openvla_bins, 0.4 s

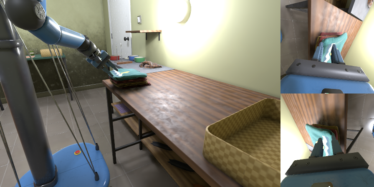R -153 -123 916, 60 57 55, -64 76 -9, 30. L -220 -166 1033, 60 57 55, 64 -76 9, 29. Base. Camera 324, -2 -93 -35

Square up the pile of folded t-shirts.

123 135 127 124 125 136 63 123 135 127 123 125 136 63 128 128 128
